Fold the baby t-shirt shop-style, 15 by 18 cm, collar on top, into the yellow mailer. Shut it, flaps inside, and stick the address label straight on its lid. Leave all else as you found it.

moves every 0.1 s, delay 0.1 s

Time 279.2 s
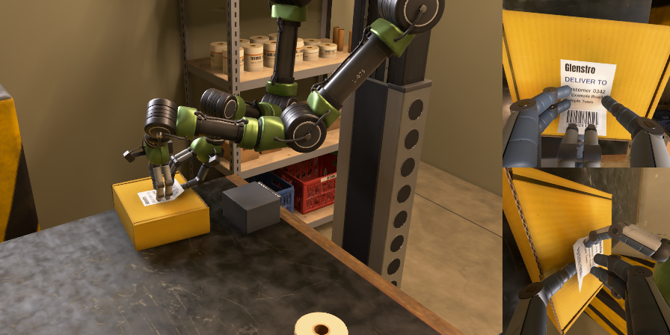C526 R450661564430564468442423472023t500479646i512519646m488519647e522640646 L439665560500600500457500590044t500531645i512470646m488470646e532619557

Rt500501499
Li500499501
hold
hold
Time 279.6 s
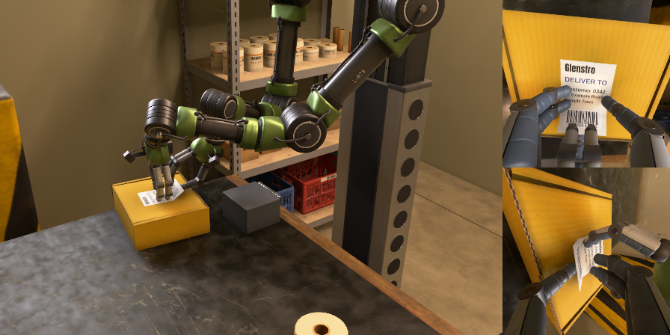C526 R450661564430564468442423472023t500479645i512519646m488519647e522640646 L439665560500600500457500590044t500531645i512470646m488470647e532619557

R502499501
R503498501 Lt500500501
hold
R504498502
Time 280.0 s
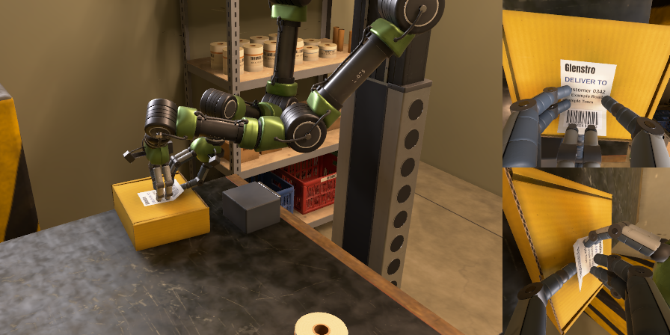C526 R450661564430564468442423472023t500479645i512519646m488519647e522640646 L439665560500600500457500590044t500531645i512470646m488470647e532619557

Rt500502500 Li500499501
R505498502
Rt500501500
hold
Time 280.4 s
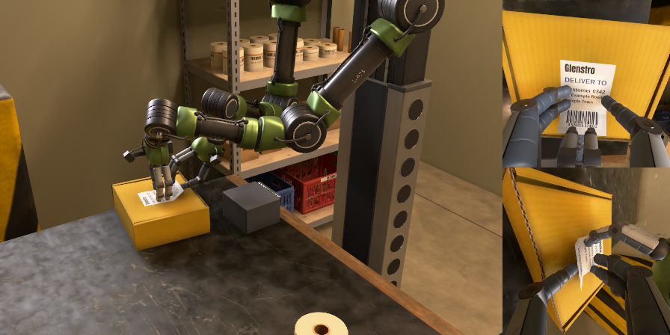C526 R451661565430564468442423472022t500480645i512519646m488519647e523640647 L439665560500600500457500590044t500531646i512470647m488470647e532619557

Rt500499500
Lt500500499
Li500498500
hold
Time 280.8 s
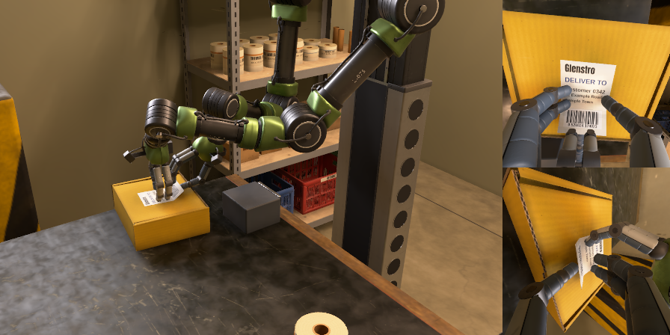C526 R451661565430564468442423472022t500480645i512519646m488519647e523640647 L439665560500600500457500590044t500531646i512470647m488470647e532619557

hold
R503499501
R505499502 Li500498501
R507499503
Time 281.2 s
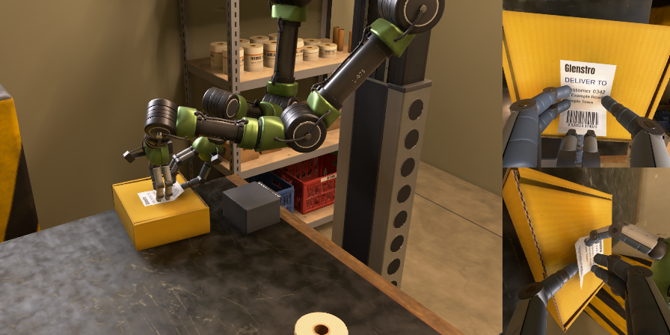C526 R451661565430564468442423472023t500479645i512519646m488519647e523640647 L439665560500600500457500590044t500531645i512470646m488470647e532619557

R509498504
R510497505499500501500
R512496505498500502500
R513496506497500504500
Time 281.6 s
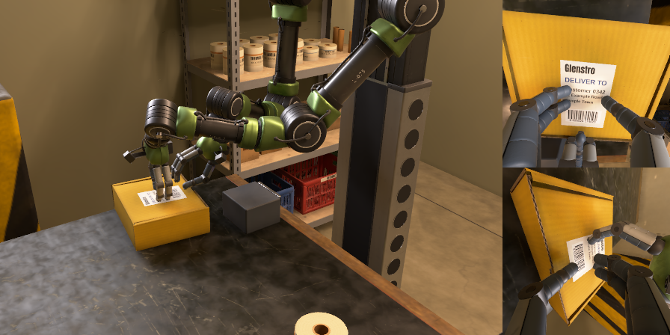C526 R454660566430564468443423473023t500479645i512519646m488519647e524641649 L439665560500600500457500590044t500531645i512470646m488470647e532619557

R513495506497500504500
R511496505498500504500
R508497503
hold
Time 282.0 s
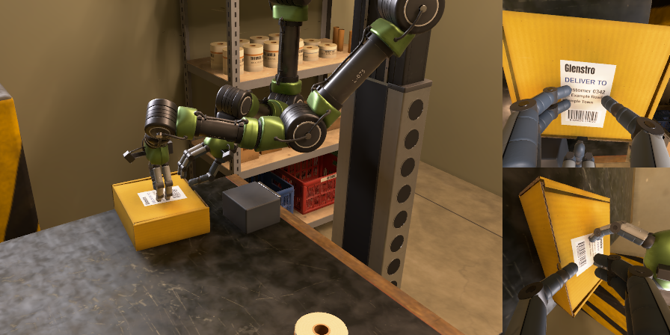C526 R458659568427560466446420475023t500479645i512519646m488519647e527641653 L439665560500600500457500590044t500531645i512470646m488470647e532619557

R502499501
Li500497501
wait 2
R503500502500498501500 L501498500
R505500505500497501500 L501495500
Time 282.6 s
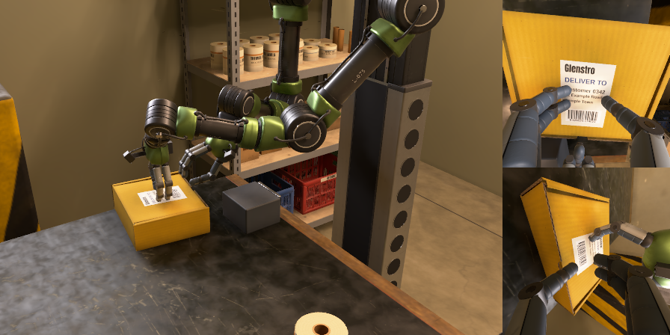C526 R458658568427559466446419475023t500479645i512519646m488519647e528641654 L439665560500600500457500590044t500531645i512470646m488470647e532619557

R508501509499495501500 L499492499
R510501513499495501500 L497490498i500500501
R510502515499494501500 L493492496i500502499
R508502515499495501500t500498500i500503501m500503500 L489496495
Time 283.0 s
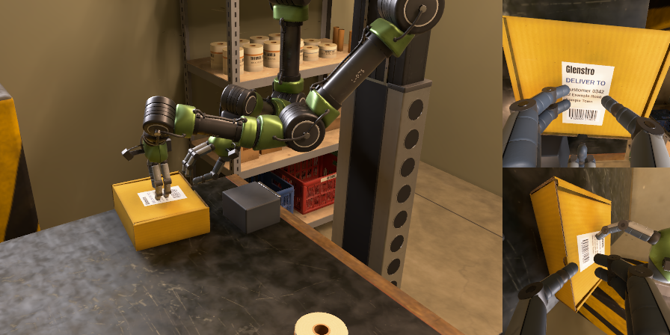C526 R461659571428558462449419473023t500479645i512519646m488519647e530641659 L438663559500600500457500590045t500531645i512468648m488470647e531619557

R504504513 L485498493
R500505512499498501500t500496500i500504500m500504500 L485500492
R498507512t500496500i500503500m500503500 L488503494
R497509514499500502500i500503500m500503500 L494506496
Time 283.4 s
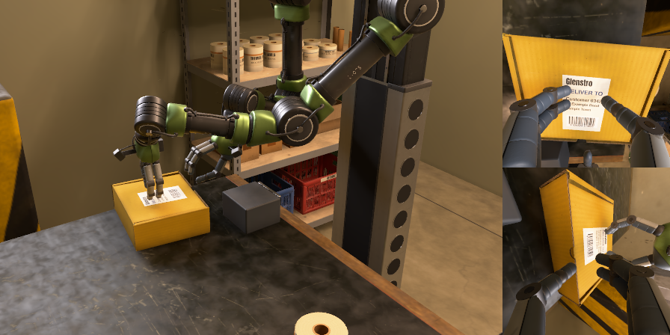C526 R462660575429557458451418471029t500476645i512522647m488523647e533641664 L433662557500600500457500590044t500531645i512470646m488470647e526614555

R497510515t500496500i500504500m500504500 L497507499
R497510515i500504500 L500507499
R497510514500500501500t500496500i500504500m500504500 L501505500
R497509511500500501500i500503500 L501503500
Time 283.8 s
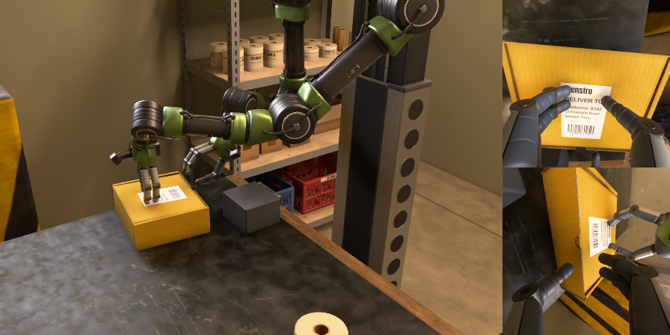C526 R460664580428556458452417472037t500472646i512527647m488527647e536640669 L432665556500600500457500590044t500531645i512470646m488470647e525612555

R498506507
Li500500501
hold
R501500500 Lt500500501
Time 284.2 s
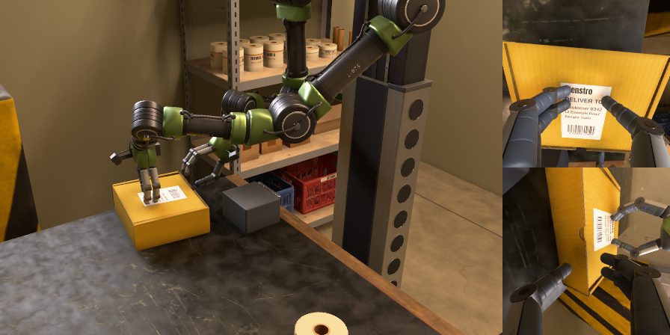C526 R459666583428555458452417472042t500470646i512529647m488529647e538640671 L432665556500600500457500590044t500531645i512470646m488470647e525612555

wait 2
R500501502500500501500t500499500i500502500m500502500 L502499500t500501500
R500502503 L504495501
Rt500499500i500501500 L506491502
L509489504
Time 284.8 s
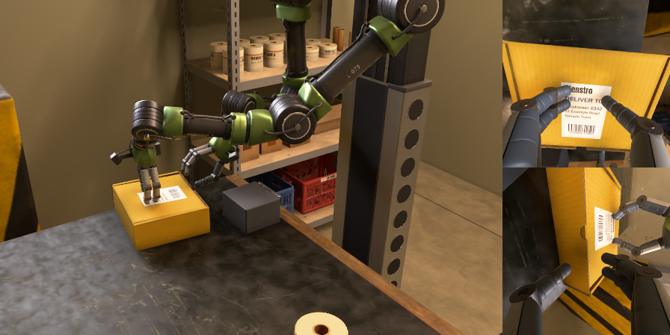C526 R459666583428555458453416472044t500469646i512530647m488530647e539639671 L432664556500600500457500590044t500531646i512470647m488470647e525613555

L515491507
L521495509
L528498513
L533500515
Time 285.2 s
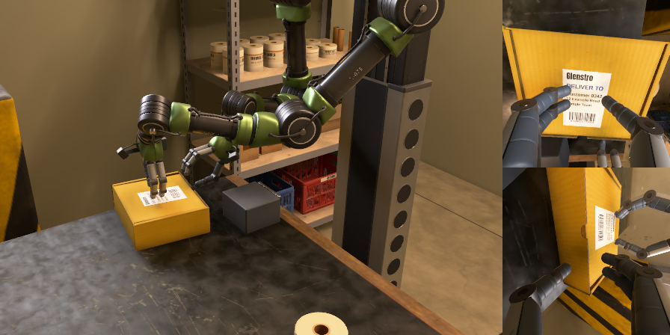C526 R459666583428555458453416472044t500469646i512530647m488531647e539639672 L437662559500600500457500590044t500531646i512470647m488470647e528616556

L533501515
L528501513
L520503509
L512505505
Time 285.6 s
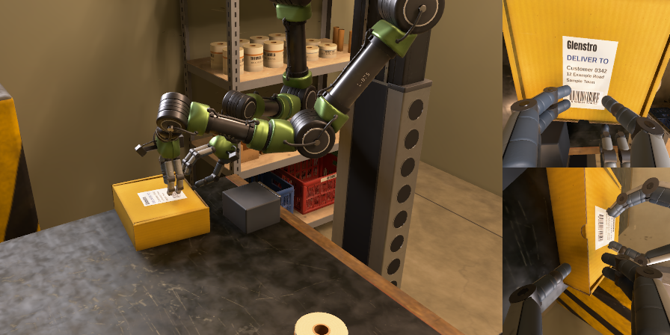C526 R459666583428555458453416472044t500469646i512530647m488531647e539639672 L447662563499600500457500590044t500531646i512470647m488470647e538624559

L507507502
L504508501
L503508501
L502506501
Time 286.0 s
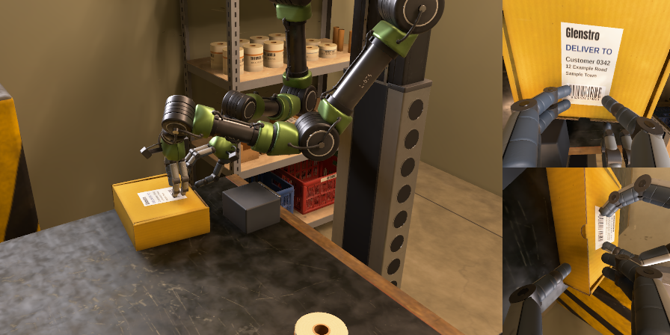C526 R459666583428555458453416472044t500469646i512530647m488531647e539639672 L449664564500600500457500590044t500531646i512470647m488470647e541626559

hold
L501503500
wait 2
R500500500 L501499500
L501496500
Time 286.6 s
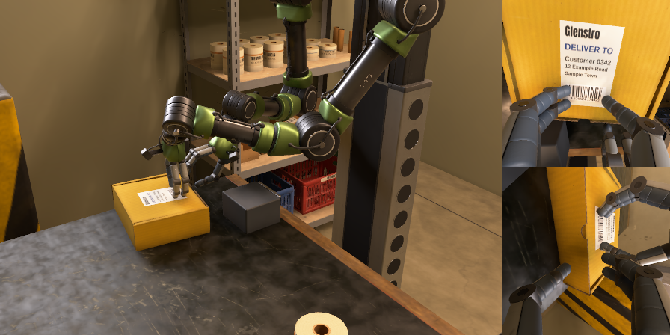C526 R459666583428555458453416472044t500469646i512530647m488531647e539639672 L449665564500600500457500590044t500531646i512470647m488470647e541626559

L501490500
R500499500 L502483500t500502500i500497500m500498500
R500499499 L504476496500501501500
R499499498 L507470492499501503500t500504500i500496500m500496500
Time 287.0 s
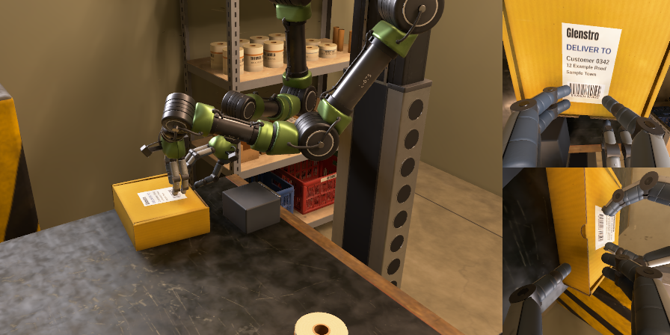C526 R459667583428555458453416472044t500469646i512530647m488531647e539639672 L449662564500600500457500590046t500532646i512469647m488469647e540626559

R497500497 L512465484498502505500t500504500i500496500m500496500
R495500496 L516463479497502507500t500504500m500496500
R494500494 L519466474496502508500t500504500i500496500m500495500
R493499493 L520471472495502508500t500504500i500496500
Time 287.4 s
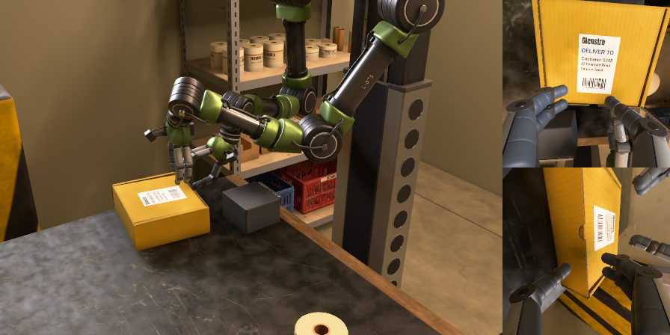C526 R457667582428555458453416472044t500469646i512530647m488531647e538640670 L453650559494600498459499591055t500537645i512465647m488465647e542627558

R492499493 L522479470495501508500t500505500i500495500m500495500
R492500494 L523486468495501508500
R493500495 L524491466494500509500t500505500i500495500m500495500
R493499494 L526493463494500510500
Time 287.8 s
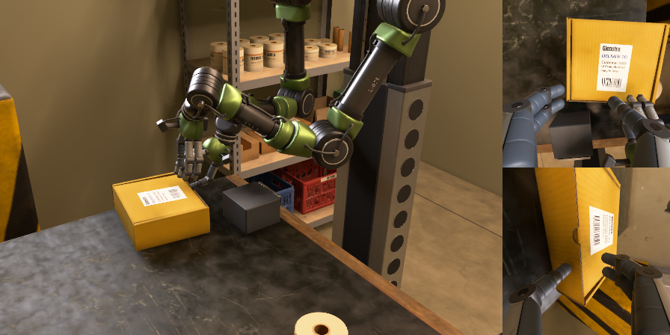C526 R454667580428555458453416472044t500469646i512530647m488531647e536640667 L459644549484598492461501592064t500542646i512460647m488460647e548630555

R493499494 L528494459493500510500t500505500i500494500m500494500
R493499493 L530495457493500510500i500496500m500496500
R492499493 L531495455492499510500t500506500i500494500m500494500
R491499493 L531496455492499510500t500504500m500496500
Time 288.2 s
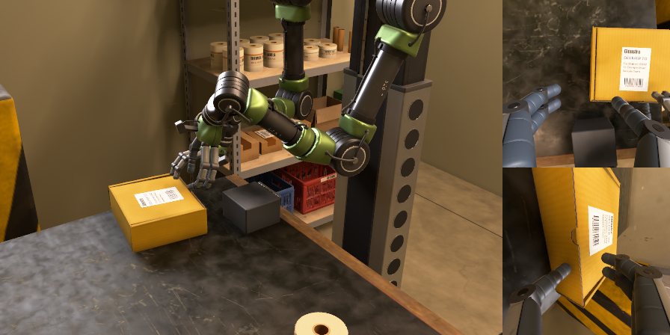C526 R452667578428555458453416472045t500468646i512530647m488531647e535641664 L468642535472595485460503592075t500547646i512455647m488454647e558634553

R491500493 L531496456492499510500t500506500i500494500m500494500
R491500493 L530497458492500510500
R491499493 L528497460492500509500t500505500i500495500m500494500
R492499493 L525497463493500508500t500504500i500496500
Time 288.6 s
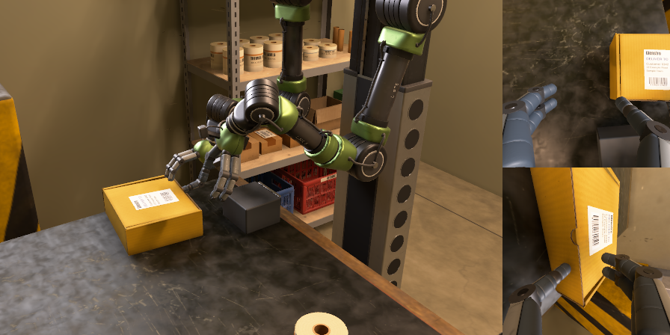C526 R449667575428555458453416472045t500468646i512530647m488531647e532641661 L478640519461589476459506591087t500553646i512449647m488449647e568637553

R492499494 L521498468494499507500t500505500i500495500m500495500
R493499494 L518498474495499506500t500504500i500495500m500496500
R493499495 L514499481496499505500t500505500i500494500m500495500
R494500495 L510499487497500503500t500505500m500495500
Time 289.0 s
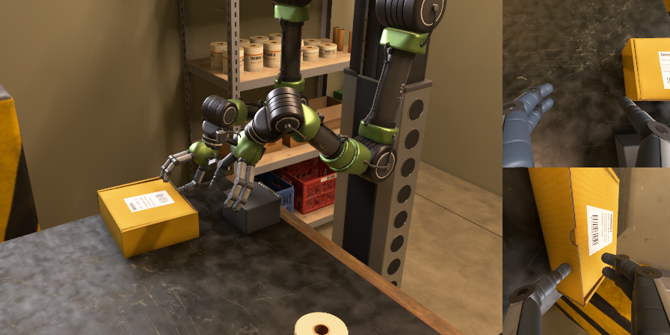C526 R446667573428555458453416472045t500468646i512530647m488531647e530641658 L485640508454584470458509590098t500558646i512443647m488443647e575639553

R495500496 L506499493498500502500t500505500i500495500m500495500
R496500497 Lt500505500i500496500m500495500
R497499498 Lt500505500i500495500m500495500
R498499499 Lt500503500
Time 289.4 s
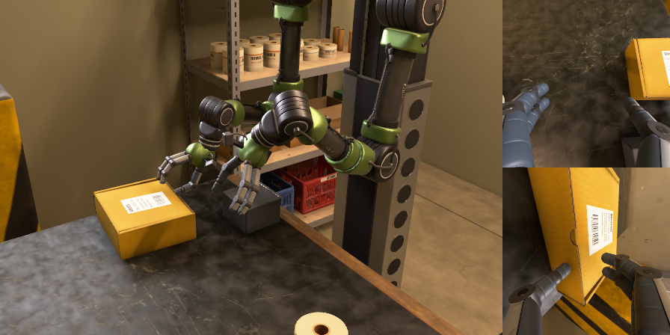C526 R444667571428555458453416472045t500468646i512530647m488531647e528641656 L487639505452582469458510590110t500565646i512437647m488437647e577639553

hold
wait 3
R503499502
R506499504
R511499507
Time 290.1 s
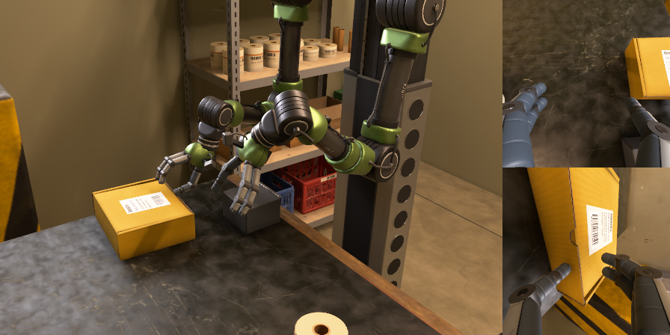C526 R444667571428555458453416472045t500468646i512530647m488531647e528641656 L487639506452582469458510590115t500567646i512434647m488434647e577639554

R515498510t500497500i500503500m500503500
R518496514499500501500
R520494517498500502500t500497500i500504500m500503500
R523491522497500504500t500496500i500504500m500504500
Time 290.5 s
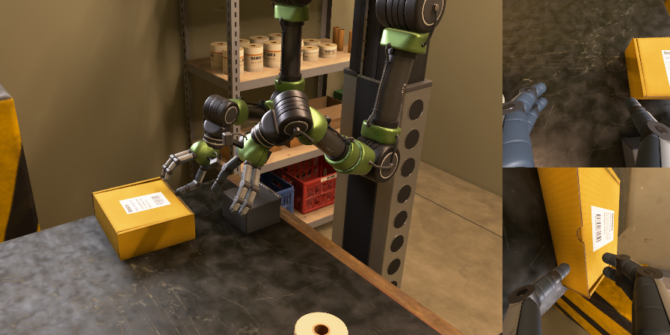C526 R448666574427554458453416472048t500467646i512532647m488532647e531641660 L487639506452582469458510590115t500567646i512434647m488434647e577639554

R526489525496500506500i500504500
R528488528495500508500t500495500i500505500m500505500
R528487529495500509500
R526487529495500509500t500495500i500505500m500505500
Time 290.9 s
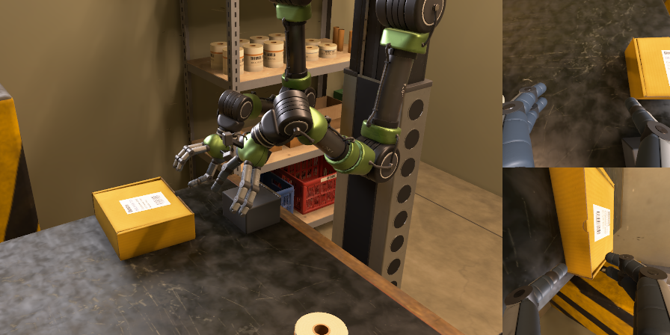C526 R456663582424548456458412476057t500463646i512537647m488536647e539639671 L487639506452582469458510590115t500567646i512434647m488434647e577639554

R524488527495500509500
R522491526495500508500t500495500i500505500m500505500
R520492524496500507500
R519493524496500507500t500494500i500506500m500506500
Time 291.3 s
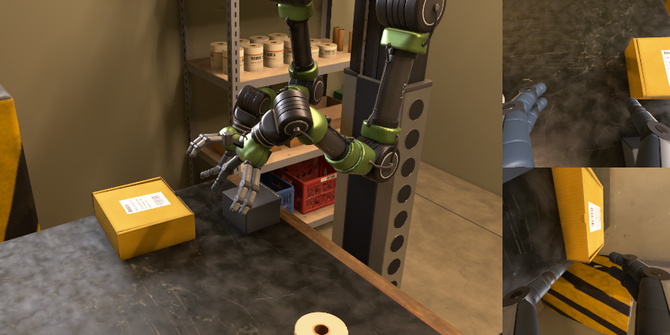C526 R464659591420538453467407481067t500457646i512541647m488541647e547634687 L487639506452582469458510590115t500567646i512434647m488434647e577639553

R519493524496500507500t500496500i500504500
R518494525496500507500t500494500i500506500m500506500
R517494524496500507500t500496500
R516495523496500507500t500495500i500506500m500505500
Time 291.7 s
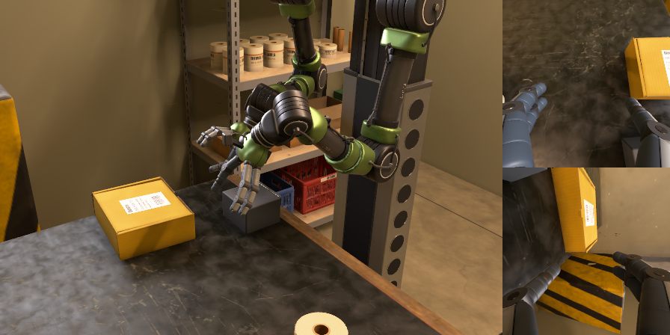C526 R470656599417529452475404485078t500452646i512547647m488547647e551628700 L487640506452582469458510590115t500567646i512434647m488434647e577639553

R515495521496500506500t500496500m500505500
R513496519497500505500t500495500i500505500m500506500
R511496516497500504500t500495500i500504500
R508497512498500504500t500495500i500505500m500505500
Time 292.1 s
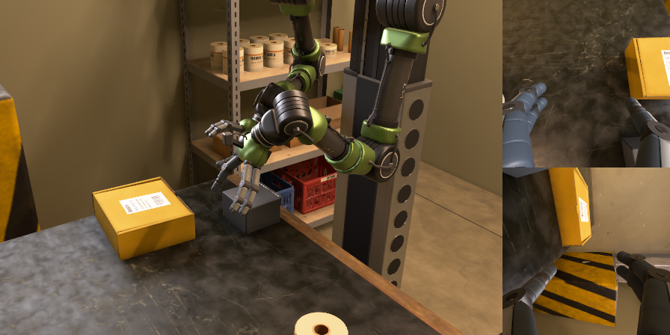C526 R475655606416521451482402489089t500446646i512553647m488553647e551620712 L487639506452582469458510590115t500567646i512434647m488434647e577639553

R506498508
R504499505
hold
hold
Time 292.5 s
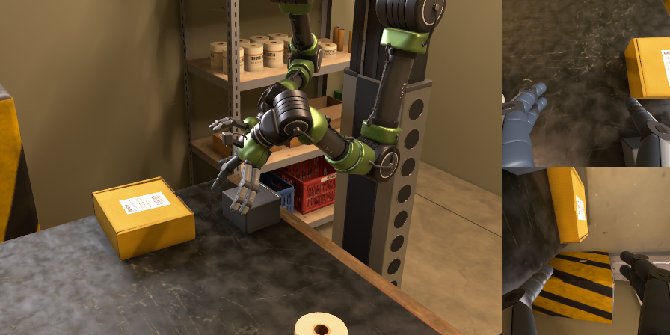C526 R477654609415518450485402491099t500442646i512557647m488558647e548617717 L487639506452582469458510590115t500567646i512434647m488434647e577639553

hold
hold
hold
hold
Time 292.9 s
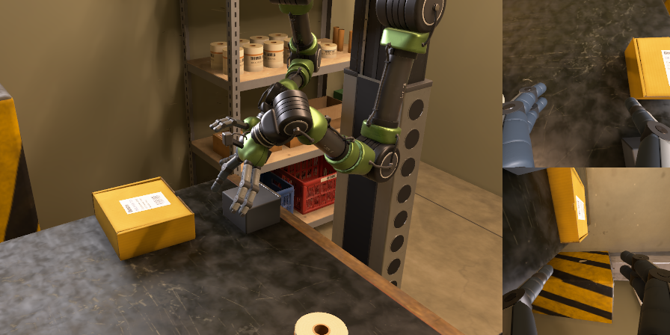C526 R477654609415518450485402491099t500441646i512557647m488558647e548617717 L487639506452582469458510590115t500567646i512434647m488434647e577639553

hold
hold
hold
hold
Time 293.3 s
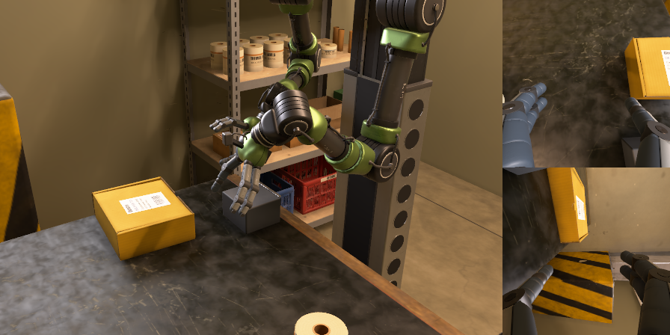C526 R477654609415518450485402491099t500441646i512557647m488558647e548617717 L487639506452582469458510590115t500567646i512434647m488434647e577639553

done
